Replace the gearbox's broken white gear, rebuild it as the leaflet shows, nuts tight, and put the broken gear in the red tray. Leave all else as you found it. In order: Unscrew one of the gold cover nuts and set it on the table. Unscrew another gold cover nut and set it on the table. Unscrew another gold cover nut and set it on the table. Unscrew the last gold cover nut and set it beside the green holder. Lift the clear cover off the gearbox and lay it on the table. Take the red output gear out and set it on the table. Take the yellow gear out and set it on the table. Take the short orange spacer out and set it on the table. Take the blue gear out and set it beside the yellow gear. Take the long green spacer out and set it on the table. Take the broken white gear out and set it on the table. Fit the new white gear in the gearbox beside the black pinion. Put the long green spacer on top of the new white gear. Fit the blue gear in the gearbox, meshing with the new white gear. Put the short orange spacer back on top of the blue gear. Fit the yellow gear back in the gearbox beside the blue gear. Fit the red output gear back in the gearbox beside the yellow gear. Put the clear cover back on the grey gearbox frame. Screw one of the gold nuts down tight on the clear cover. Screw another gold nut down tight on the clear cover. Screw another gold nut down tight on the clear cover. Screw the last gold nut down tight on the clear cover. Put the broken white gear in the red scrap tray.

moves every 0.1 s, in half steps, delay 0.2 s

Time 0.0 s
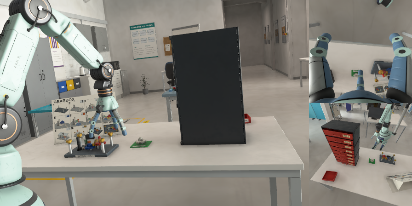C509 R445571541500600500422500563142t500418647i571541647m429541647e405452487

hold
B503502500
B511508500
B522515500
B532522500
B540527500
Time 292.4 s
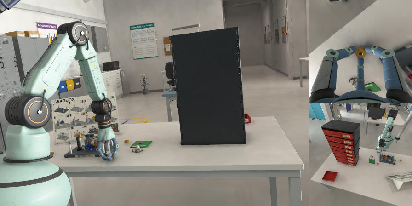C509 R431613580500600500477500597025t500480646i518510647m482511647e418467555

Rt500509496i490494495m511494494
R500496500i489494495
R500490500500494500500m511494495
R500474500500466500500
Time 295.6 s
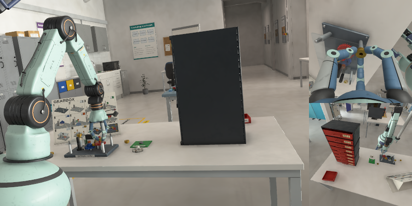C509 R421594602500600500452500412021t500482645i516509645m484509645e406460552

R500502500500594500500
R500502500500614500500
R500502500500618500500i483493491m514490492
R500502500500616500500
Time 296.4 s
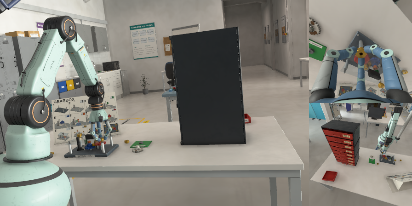C509 R421594602500600500405500530021t500482645i517508645m485511645e407461552

R499500503500616500500
R499502503500616500500i482494492m513489493
R499500503500616500500
R499500503500616500500
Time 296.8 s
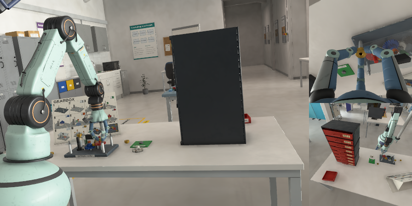C509 R421594601500600500474500597021t500482645i517508645m485510645e406461552

R502502503500616500500
R502500503500618500500
R501500502500618500500
R501500502502616499500
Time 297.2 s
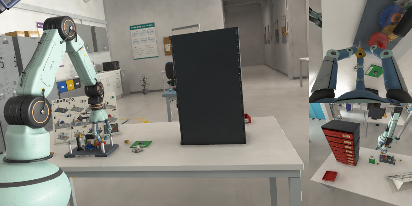C509 R420594601500600500550501587021t500482645i516509645m484509646e406461553

R503500501501616497500t500514493i484493491m516492491
R503500501500616500500
R503500501500616500500
R503500501500616500500
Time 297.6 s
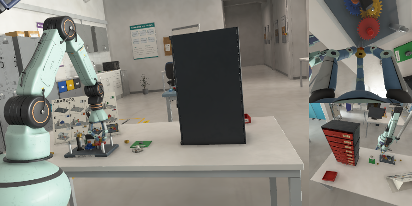C509 R420594602500600500599500516021t500482645i515509645m483508646e406461552

R503500501500618500500
R503500501499616498500
R502500499499616498500
R502500499500616500500
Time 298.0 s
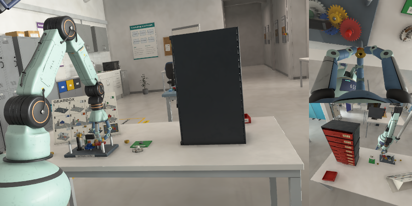C509 R420594602499600500567500425021t500482645i515509645m483509646e406461553

R502500499500608500500i485492492
R502500499499568498500
hold
R500500500500502500500
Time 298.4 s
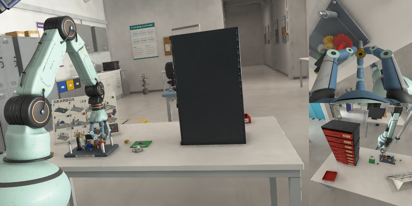C509 R421594602499600500502500400021t500482645i515509645m483509646e407461553

hold
Rt500511495i488493493m514494493
Rt500507497i493496496m508496496
Rt500502499i497499499m503499499
Rt500499500i501500500m499500500
Rt500497500i502501500m498501500
Rt500495500i504502500m496502500
Rt500494500i506503500m495503500
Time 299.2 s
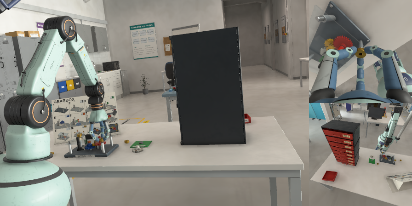C509 R421594602500600500498500400023t500481646i516510646m482510646e406461553

Rt500495501i505503501
hold
R500500500500492500500
R500500500500452500500
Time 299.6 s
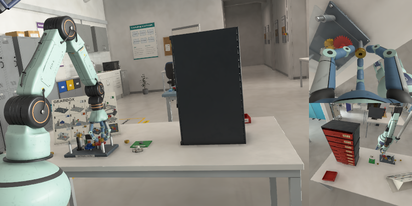C509 R421594602500600500498500400035t500475646i522513646m477512646e407461553

R500500500500408500500
R500500500500386500500
R500500500500382500500
R500500500501384502500
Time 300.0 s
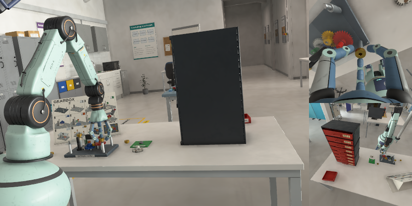C509 R421594602500600500544500410037t500473646i523514646m476513646e406461553

R500500500501384502500
R500500500500384500500
R500500500500384500500
R500500500500382500500
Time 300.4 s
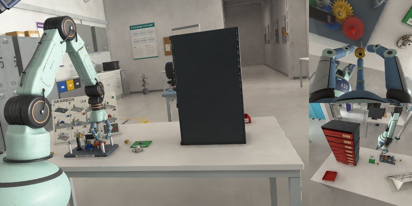C509 R421594602500600500595501467037t500473646i523514646m476513646e407461553

R500500500500382500500
R500500500500384500500
R500500500498384501500
R500500500498384501500
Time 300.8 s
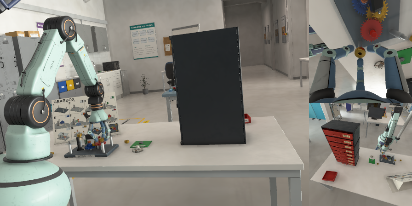C509 R421594602500600500578500562037t500473646i523514646m476513646e406461552

R500500500501384502500
R500500500501384502500
R500500500500384500500
R500500500500384500500
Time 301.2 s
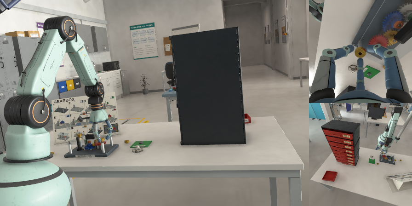C509 R421594602499600500500500600037t500473646i523514646m476513646e407461553

R500500500500384500500
R500500500500384500500
R500500500500384500500
R500500500500382500500
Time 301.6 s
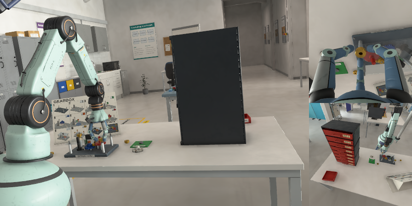C509 R421594602500600500430500571037t500473646i523514646m476513646e407461553

R500500500500382500500
R500500500500384500500
R500500500500384500500
R500500500501384502500
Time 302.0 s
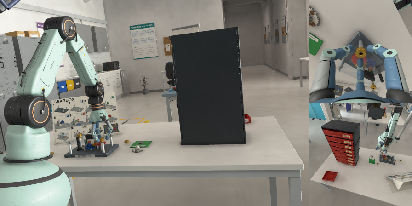C509 R421594602500600500400500490037t500473646i523514646m476513646e406461553

R500500500501394502500
R500500500500432500500
R500500500
R500500500500496500500
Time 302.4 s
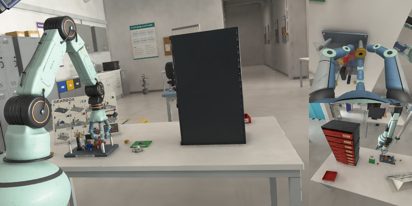C509 R421594602499600500447500415037t500473646i523514646m476513646e407461553

hold
hold
Rt500505500i496498500m504498500
hold
Rt500505500i496497500
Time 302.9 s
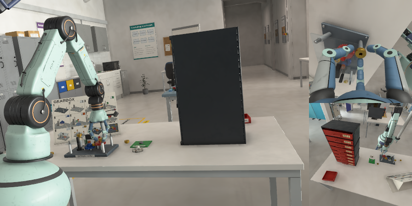C509 R421594602500600500451500413037t500474646i523514646m477513646e407461553

Rt500504500i496497500m504498500
hold
Rt500501500i499499500m501500500
Rt500505498i493496497m507496497
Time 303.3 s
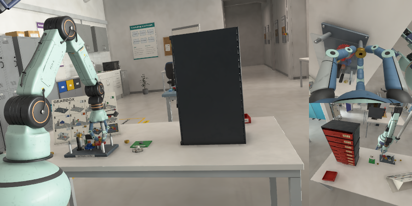C509 R421594602500600500451500413026t500480646i518510647m481511646e407461553

Rt500511495i486492492m514492493
R500500500500508500500t500514493i482490489m518490490
R500500500500550500500i483490490
R500500500500594500500t500512494
R500498500499612498500m515490491
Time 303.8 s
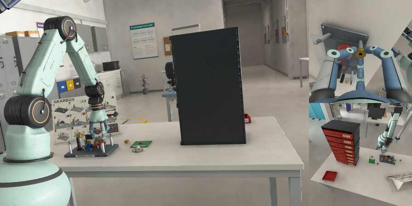C509 R421594602499600500445500417021t500483645i516509646m483510646e407461553

R500498500499616498500
R500500500500616500500
R500498500500618500500
R501498502500618500500
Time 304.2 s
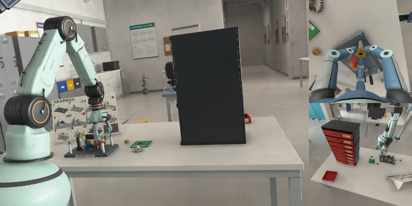C509 R421594602500600500401500486021t500483645i517509646m484510645e406461553

R501500502500616500500
R501498502500616500500
R501498502499616498500
R501498502499616498500
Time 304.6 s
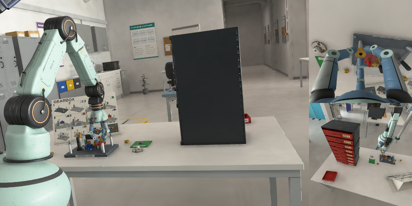C509 R421594602499600500435500576021t500482646i517509646m484510645e407461553

R501498502500616500500
R501498502500618500500i482493491m514490492
R501498502500618500500
R501498502502616499500
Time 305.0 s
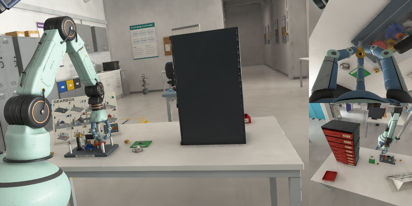C509 R421594602500600500507500600021t500482646i517508646m484510645e407461553

R501498502502616499500
R501498502500616500500
R503498501500618500500
R503500501499616498500
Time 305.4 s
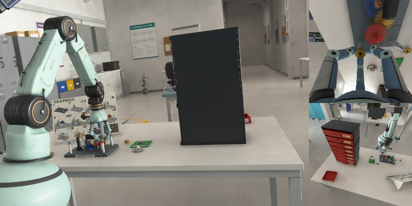C509 R420594602499600500582500557021t500482646i516509645m483509645e407461553

R500498500499616498500
R500498500500616500500i485492492
R500500500500616500500
R500498500499618498500
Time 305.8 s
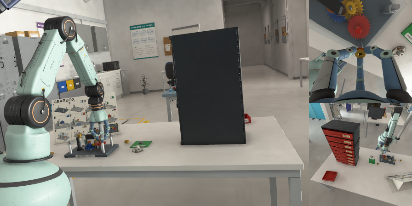C509 R421594602500600500596500472021t500482646i515509645m483509645e407461553

R500498500499616498500
R501500502500616500500
R501500502500608500500
R500498500499568498500
